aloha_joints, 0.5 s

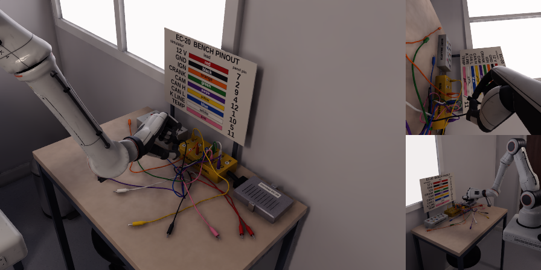R joints 26 22 135 -23 -69 -15, 657 -137 160, 75 -33 -57, 59 72 37, 0, tips 26 59 154, 26 83 156, 9 64 90, -14 61 80, -31 59 72. Torso joints 582. Base. Camera 54 -709 778, 64 52 -57, 66 -75 6
[0.453, 0.378, 2.354, -0.405, -1.196, -0.253, 0.00, 0.026, 0.059, 0.154, 0.026, 0.083, 0.156, 0.009, 0.064, 0.090, -0.014, 0.061, 0.080, -0.031, 0.059, 0.072, 0.582, 0.000, 0.000, 0.000]

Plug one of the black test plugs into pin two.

[0.029, 0.489, 2.158, 0.450, -1.000, -1.055, 0.00, 0.029, 0.083, 0.139, 0.030, 0.061, 0.142, 0.009, 0.064, 0.089, -0.014, 0.060, 0.080, -0.031, 0.059, 0.072, 0.582, 0.000, 0.000, 0.000]
